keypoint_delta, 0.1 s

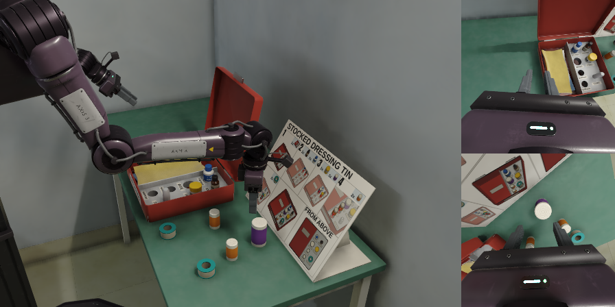R 64 728 967, 0 100 0, -12 0 -99, 62. L -350 605 1403, 69 71 12, 18 0 -98, 24. Base. Camera 868, 0 51 86, 100 0 0

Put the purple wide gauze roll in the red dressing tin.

R515503486499500500500499499 L500500500 B500500500
